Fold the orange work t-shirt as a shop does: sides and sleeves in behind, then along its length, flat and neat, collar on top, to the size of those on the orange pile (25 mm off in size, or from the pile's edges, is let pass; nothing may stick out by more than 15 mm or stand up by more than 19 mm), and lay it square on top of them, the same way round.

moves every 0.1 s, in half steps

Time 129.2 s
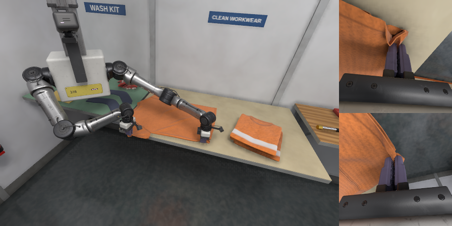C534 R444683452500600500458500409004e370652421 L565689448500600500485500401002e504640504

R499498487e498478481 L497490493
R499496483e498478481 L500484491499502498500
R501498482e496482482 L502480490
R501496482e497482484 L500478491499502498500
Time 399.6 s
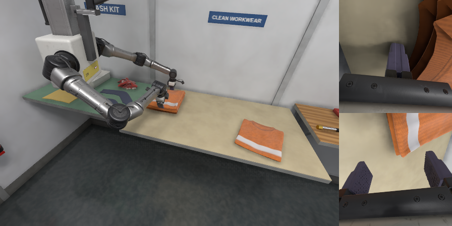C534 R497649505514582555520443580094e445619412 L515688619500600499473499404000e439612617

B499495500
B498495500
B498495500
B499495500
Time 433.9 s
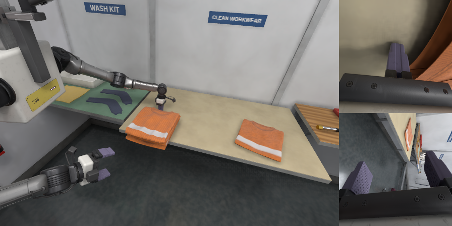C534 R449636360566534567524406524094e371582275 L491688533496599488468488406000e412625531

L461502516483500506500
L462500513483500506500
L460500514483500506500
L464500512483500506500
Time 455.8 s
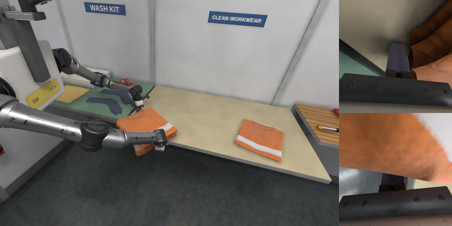C534 R497688435505585552508448585000e432613373 L449688520508599489557486419000e368636551

L482500489498496501500
R494502511 L484500490500496500500
R494504511501502502500 L487500491500496500500
L492500493
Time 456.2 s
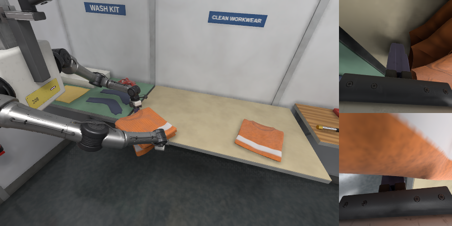C534 R498688435506585552510447584000e432613373 L445688519508599489560487421000e365636552

L497500495497500499500
hold
hold
hold
R501502493500500500540 L489498509500502500540
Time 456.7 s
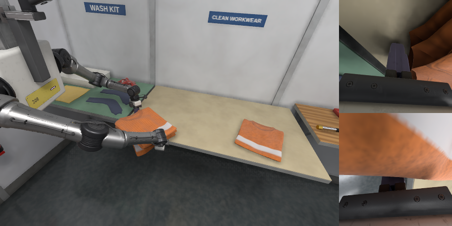C534 R498688435506585552510447584000e432613373 L445688519508599489560486421000e365636552

R506500480500500500540 L481490520500502500540
R505500473500504500540 L482476519502504499540
R502498481502508499540 L493462508505506497540
R500496485502510499540 L497454503507508497540
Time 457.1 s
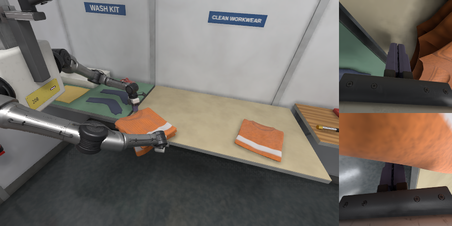C534 R498688431507585553512447584006e432613369 L442683522509599490557487419005e362632556

R497494484504512498540 L497450503507508497540
R494494483504512498540 L496452502508510498540
R493496481504514498540 L497458495510512498532
R496496482504514498540 L499466489514516496500
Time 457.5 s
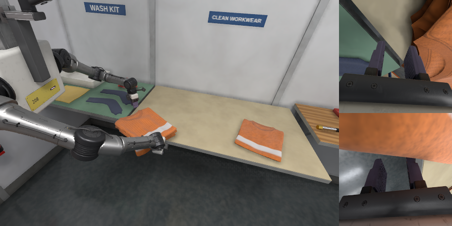C534 R497687428513583554519445581042e433611359 L442672522511599496551491414041e363627560

R495496480504514498540 L501472484515518495500
R493496479504516500540 L502474481515518495500
R494494477504518500534e506478464 L502474479515520493500
R494494477505518497500 L501472478516520492500
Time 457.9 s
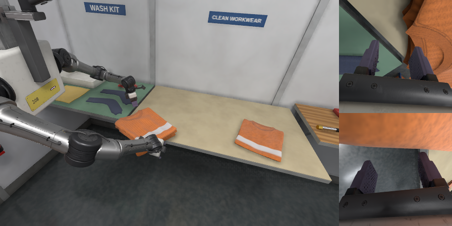C534 R496686423521582554529442576078e433608351 L442666518515599506538500407055e366626560

R492494477505518497500 L503470479517520494500
R491494476505518497500 L503468477517522494500
R495492474505518497500 L502468475519524493500
R494492477511514495500 L504468474521524493500
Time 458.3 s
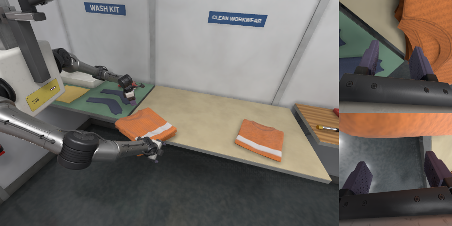C534 R495685418529579554537439570094e434602344 L442660514521597515524510403055e371625559

R496490478514510492500 L505468473519524493500
R496490478514508487500 L505470472519524493500
R497488479516508486500 L506474471521524493500
R495490480517508488500 L509482467521524493500
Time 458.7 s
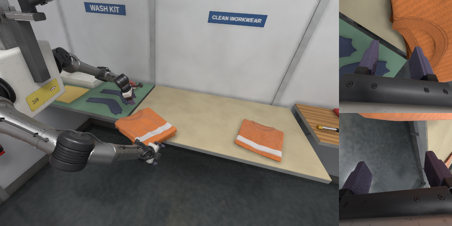C534 R494682413540569560537428559094e434597339 L443653507531591526505526404055e378626556

R496488478517510488500 L510492465521526493500
R497486475516510486500e500484487 L510496465523526492500
R497488475516510486500e486516460 L509496463523526492500
R495490474517510488500e477524451 L510496460521526493500
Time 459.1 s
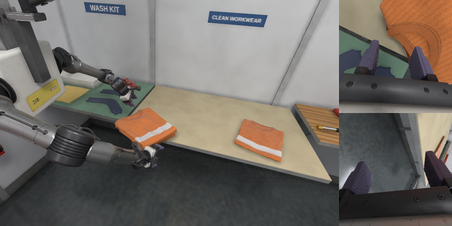C534 R493680407551557564533418546094e434592336 L446651499542584534488542410055e384629552

R495488476517508485500e477530454 L511496462520526491500
R495490476517508485500e470538450 L512496464520526491500
R494490477517510488500e466542450 L509496463521526493500
R495488476517510488500e467540456 L509494463521526493500
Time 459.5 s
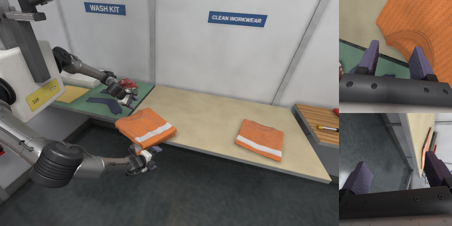C534 R492677402561543567527410533094e428600326 L448650491554575537475557422055e390631547

R495486476516508486500e466540459 L511496462521526493500
R496488478516508486500e469534466 L512496464521524493500
R496488478517508488500e476524476 L511496462521524493500
R495486480513500490500 L510496465518524492500
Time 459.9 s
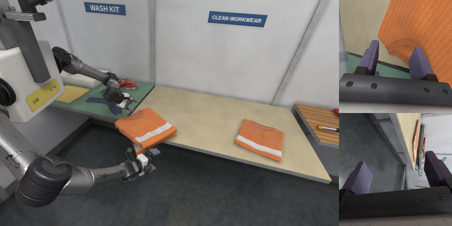C534 R491674397568529567520404521094e422607318 L451649482565566537465570438055e396631542

R492484484510490493500 L510494465518522492500
R492486484508484494500 L509496467519522493500
R492486484508482494500 L509496467517522494500
R492486488506484495500 L507496468517520494500
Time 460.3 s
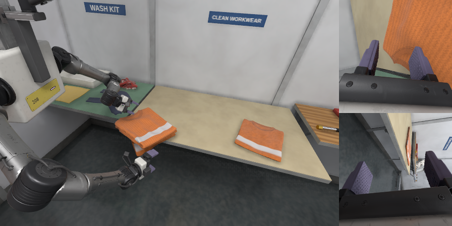C534 R490671393563520575513402515094e421605315 L453648475575558533459579455055e400631539

R491488489506484495500 L508496470516520492500
R492488488505484497500 L508496470515520493500
R492488488505486497500e500490496 L506496471515518495500
R493488490505486496500e497498495 L507496472514516496500
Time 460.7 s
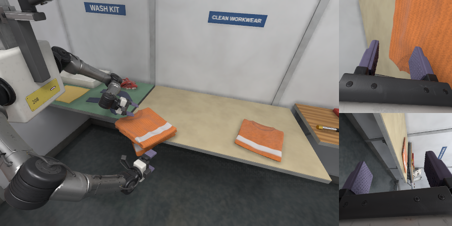C534 R488668391554515583509401512094e421602315 L454647468582550529458586471055e404631535

R492490488505486496500e497498495 L506498475513516494500
R495490489505488497500e498498496 L505498478513516494500
R494490492505490497500e498500496 L505498478512514497500
R494492492503490497500e498500496 L504498480510512498500
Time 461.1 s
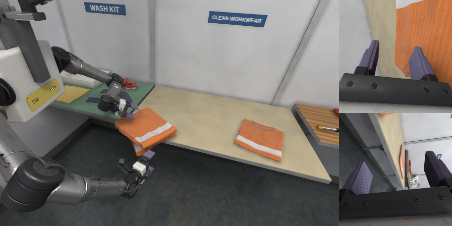C534 R486666389546511588506401509094e421601314 L456647463586545523458589484055e406630533

R494494492503490497500e496502495 L503498483509510496500
L502498490505508497500
hold
L500500500
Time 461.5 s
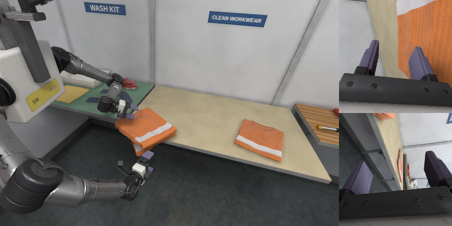C534 R486665387543509590504400508094e420602313 L456646461588542520459591491055e408630533

R500500500
hold
B498494506
B495483518
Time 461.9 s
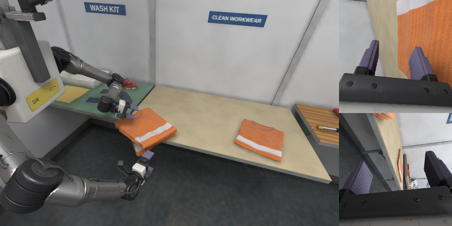C534 R486665388542509590504400508094e420602313 L456646461588542521459591490055e407630532

B492471531
B489460541
B485451550
B481445557
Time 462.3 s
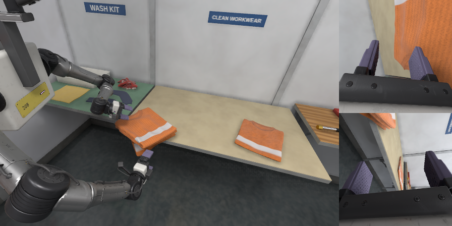C534 R484665389531509595503400508094e428602307 L446646458585542531460591486055e388630523

B477442561
B474443562
B473446560
B472451556
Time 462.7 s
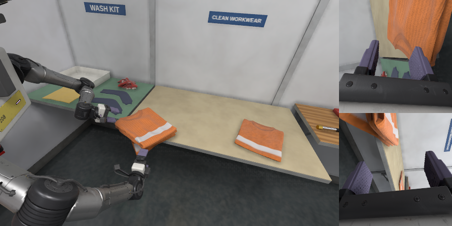C534 R477665391513509599501400509094e438602300 L427647451578542546464591478055e358630505

B473458550
B477466541
B482476530
B489487518
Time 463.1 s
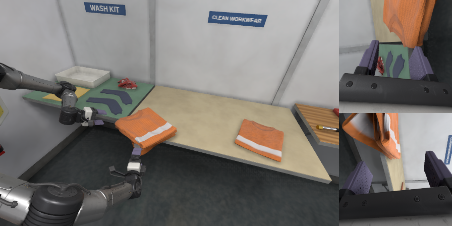C534 R469665392500509600500400509094e442602297 L411647446571542556467591474055e337630490

hold
hold
hold
hold
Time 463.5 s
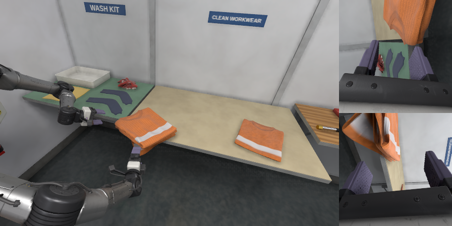C534 R469665394499509600500400509094e442602298 L411646446571542557467591474055e335630490

hold
hold
hold
R503504505 L506514499503500497500
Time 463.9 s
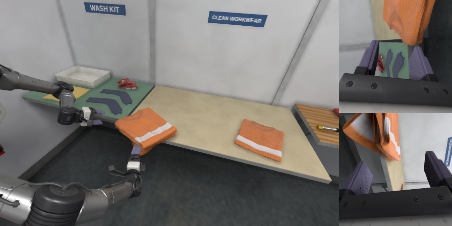C534 R469665393499509600500400509094e442602298 L410647446571542557467591474055e335630490

R502508510502500499500 L510528498506500493500
R501510513 L513538494507502490500
R500512515503500501500 L515542495508502490500
R504512518503500501500 L517548494511502486500
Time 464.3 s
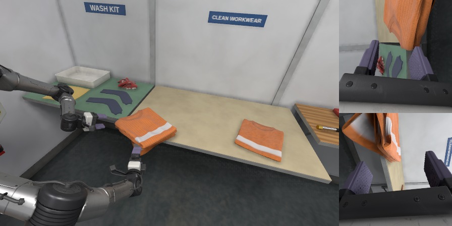C534 R469667396499508600500400508094e442604301 L413654445574534558473594479055e335633487

R505514520504500500500 L519554493511502486500
R505516520 L521558493511502486500e511522475
R503518521503498501500 L523558494512500483500e513522472
R506516522504498500500 L523560494512502483500e512524468
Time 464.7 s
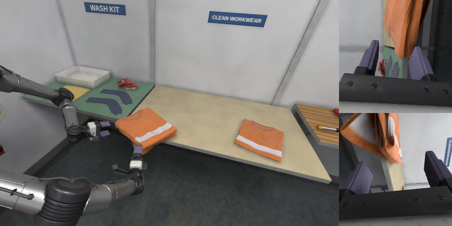C534 R470671400498505600500400505094e441609307 L418666444577520560484598488055e337639481

R503518521 L522560494511502486500
R503516521504500500500 L524554500509502487500
R505516520 L528550507508500490500
R504514518 L529544511507500492500
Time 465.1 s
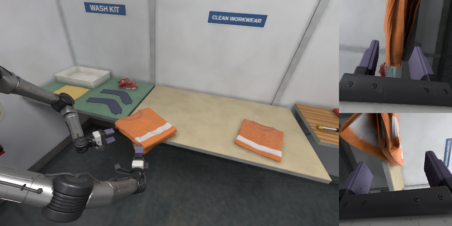C534 R471674405497502600500400502094e439614313 L424679444579507561495600496055e339644474

R503512516502500499500 L527540512506500493500
R502510514 L524534509504500494500
R501508511503500501500 L519528507505500496500
R501504506 L509516505
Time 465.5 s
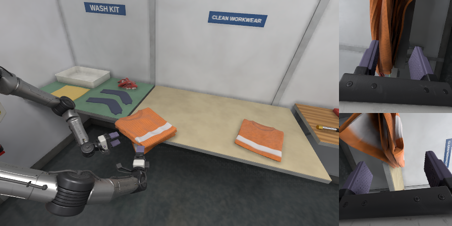C534 R471677408497500600500400500094e437617318 L429686446579500561500600500055e342646469

hold
hold
hold
R500500509
R500500520
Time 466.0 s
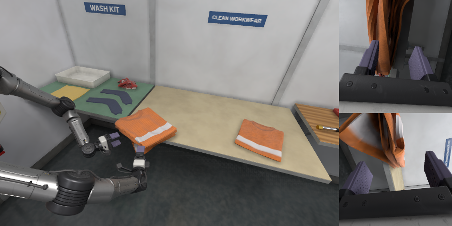C534 R471677409497500600500400500094e437618319 L429687446579500561500600500055e342646468

R499502527
R500502529 L500500500
R500500533
R499498536
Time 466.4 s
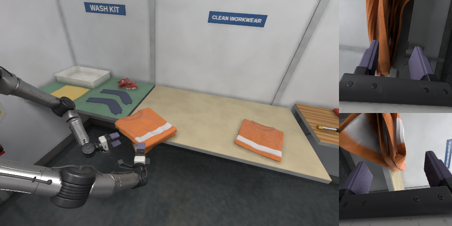C534 R471677415497500600500400500094e435619324 L429687446579500561499600500055e342646468

R500500538
R500500539
R499500540
R500500538499502498500
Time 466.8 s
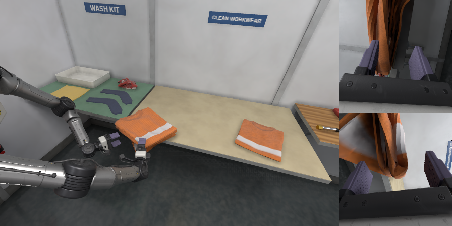C534 R471677424497500600500400500094e433621332 L429687446579500561499600500055e342646468

R500502533
R498500529
R498500525
R501500522
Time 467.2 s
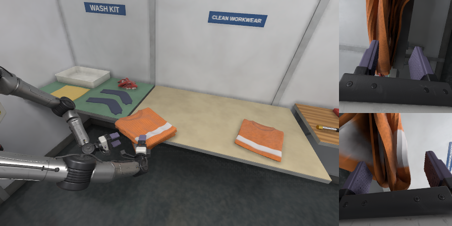C534 R471677430498500600499400500094e430623339 L429687446579500561499600500055e342646468

hold
hold
hold
R500500500
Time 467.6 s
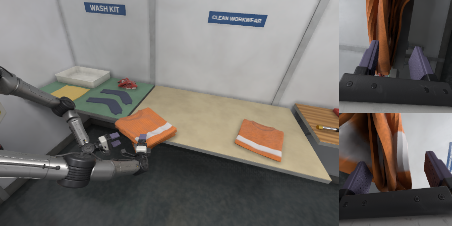C534 R471677432498500600499400500094e429624341 L429687446579500561499600500055e342646468

R499500503500500500460
R499500503500500500460
R500500500500500500460
R499500498500500500460
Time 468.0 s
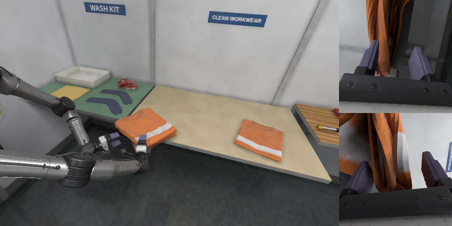C534 R471677432498500600499400500081e428624341 L429687446579500561499600500055e342646468

R499500498500500500460
R500500500500500500460
R501500502500500500460
R500498500502500499460
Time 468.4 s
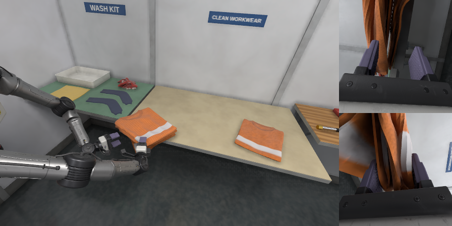C534 R471677432498501600500400501045e429624341 L429687446579500561499600500055e342646468

R500498500502500499460
R500500500500500500464
hold
hold
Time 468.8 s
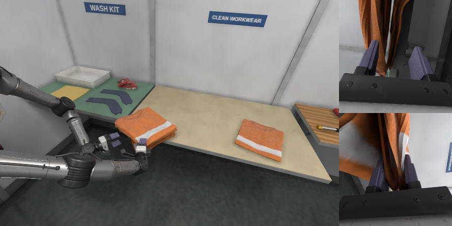C534 R471677432498501600499400501027e429624341 L429687446579500561499600500055e342646468

R503496501
hold
hold
hold
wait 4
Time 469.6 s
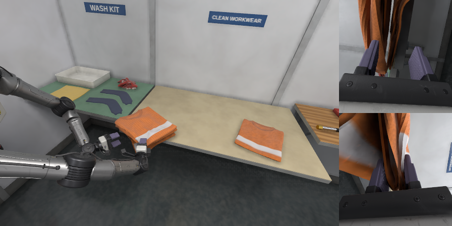C534 R471677432498502600499400502027e429624341 L429687446579500561499600500055e342646468

hold
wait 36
R500492500e503496503
R500488500504500500500e506490499
R500482500
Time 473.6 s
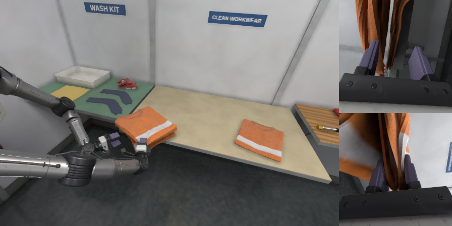C534 R471676432498501600499400501027e430622340 L429687446579500561499600500055e342646468

R500482500507498501500
R500480500
R500478500
R502474499506500499500
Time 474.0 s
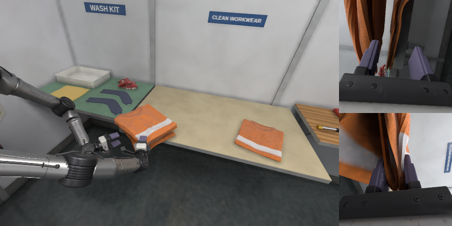C534 R471672432497500600500400500027e432619338 L429687446579500561499600500055e342646468

R499474498 L502500499499500498500
R497476499507500501500
R500474500
R500474500 L501500502
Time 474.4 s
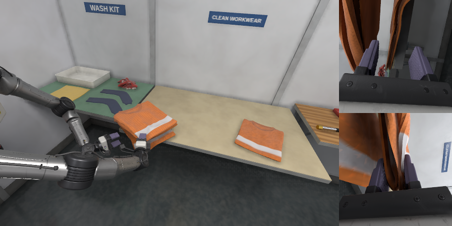C534 R471667432497498600500400498027e435616335 L429687446579500561500600500055e342647468

R502474499506500499500
R500476500
R500478500507500501500
R500480500
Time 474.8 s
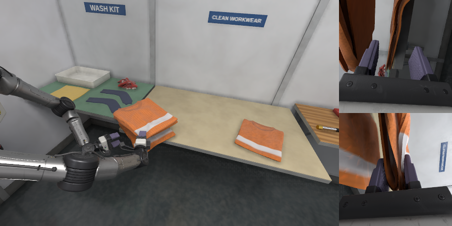C534 R471662432497496600500400496027e437613332 L429687446579500561500600500055e342646468

R500482500
R500484500506500499500
R500486500
R500490500
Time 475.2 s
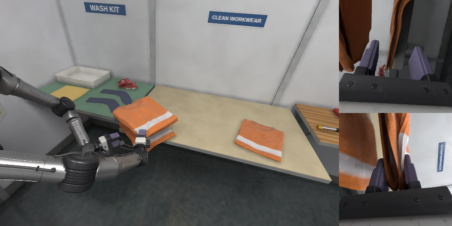C534 R471659432497495600500400495027e438612331 L429687446579500561500600500055e342646468

hold
hold
hold
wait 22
L506500504
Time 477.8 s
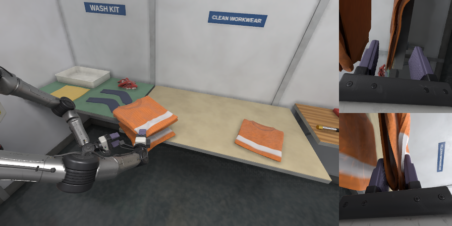C534 R471659432497495600500400495027e438611330 L429687446579500561500600500055e342647468

L510500508e511492504
Re501498506 L517498512
L520498515
L520498515
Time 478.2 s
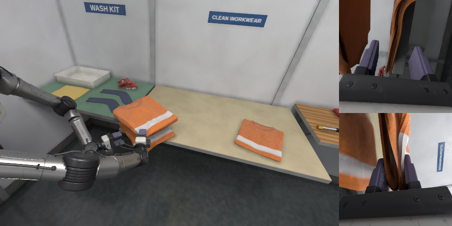C534 R471659432497495600500400495027e438611331 L433687449579500561500600500055e345645468

L521500517
L524502518
L525500517
L525498517
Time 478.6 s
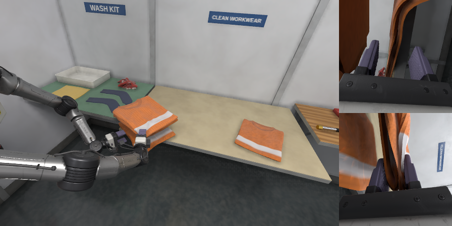C534 R471659432497495600500400495027e438611331 L438687453579500561500600500055e347644468

L524498518
L524500518500502500500
L524500518
L520500515
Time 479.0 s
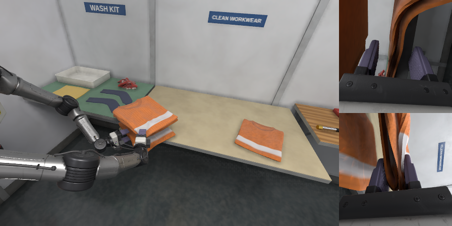C534 R471659432497495600500400495027e438611331 L443687456580500560500600500055e349643467

L517500514
L517500512
L513498509
L507498506
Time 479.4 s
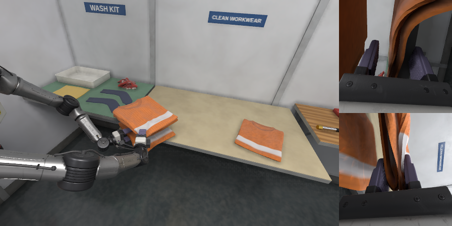C534 R471659432497495600500400495027e438611331 L446687459580500560500600500055e351642467

hold
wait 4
L500500500501500502460
L500500500501500502460
L500500500500500500460
